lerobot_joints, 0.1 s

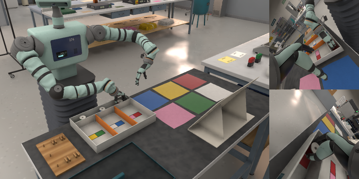R joints 53 -1 -71 73 69 -59 3, 318 206 26, 0 0 -100, 1 100 0, 28, tips 13 18 104, 18 59 105, 4 58 105. L joints 16 77 -17 107 131 -79 -37, 380 337 176, 0 0 -100, -22 98 0, 81, tips 13 10 103, 18 -89 104, 3 -90 105. Torso joints 316. Base. Camera 1342 -539 856, -66 56 -50, 65 76 0
{"right_j1.pos": 52.6, "right_j2.pos": -1.3, "right_j3.pos": -70.9, "right_j4.pos": 73.3, "right_j5.pos": 68.8, "right_j6.pos": -59.4, "right_j7.pos": 3.1, "right_grip.pos": 35, "right_thumb_x.pos": 12.9, "right_thumb_y.pos": 17.9, "right_thumb_z.pos": 104.3, "right_index_x.pos": 18.2, "right_index_y.pos": 59.1, "right_index_z.pos": 105.2, "right_middle_x.pos": 4.0, "right_middle_y.pos": 58.5, "right_middle_z.pos": 105.3, "left_j1.pos": 15.8, "left_j2.pos": 77.2, "left_j3.pos": -17.2, "left_j4.pos": 106.9, "left_j5.pos": 130.6, "left_j6.pos": -79.5, "left_j7.pos": -36.7, "left_grip.pos": 100, "left_thumb_x.pos": 12.7, "left_thumb_y.pos": 10.3, "left_thumb_z.pos": 103.3, "left_index_x.pos": 17.8, "left_index_y.pos": -89.0, "left_index_z.pos": 104.3, "left_middle_x.pos": 3.4, "left_middle_y.pos": -89.5, "left_middle_z.pos": 105.3, "t1.pos": 315.9, "forward.pos": 0.0, "left.pos": 0.0, "turn_left.pos": 0.0}

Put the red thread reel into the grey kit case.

{"right_j1.pos": 52.7, "right_j2.pos": -1.3, "right_j3.pos": -70.9, "right_j4.pos": 73.2, "right_j5.pos": 68.9, "right_j6.pos": -59.5, "right_j7.pos": 3.3, "right_grip.pos": 17, "right_thumb_x.pos": 15.3, "right_thumb_y.pos": 37.0, "right_thumb_z.pos": 99.3, "right_index_x.pos": 17.4, "right_index_y.pos": 45.8, "right_index_z.pos": 101.5, "right_middle_x.pos": 3.4, "right_middle_y.pos": 53.2, "right_middle_z.pos": 103.2, "left_j1.pos": 15.8, "left_j2.pos": 77.2, "left_j3.pos": -17.1, "left_j4.pos": 106.9, "left_j5.pos": 130.7, "left_j6.pos": -79.5, "left_j7.pos": -36.7, "left_grip.pos": 100, "left_thumb_x.pos": 12.8, "left_thumb_y.pos": 10.3, "left_thumb_z.pos": 103.3, "left_index_x.pos": 17.8, "left_index_y.pos": -89.0, "left_index_z.pos": 104.3, "left_middle_x.pos": 3.5, "left_middle_y.pos": -89.5, "left_middle_z.pos": 105.3, "t1.pos": 315.7, "forward.pos": 0.0, "left.pos": -0.1, "turn_left.pos": 0.0}
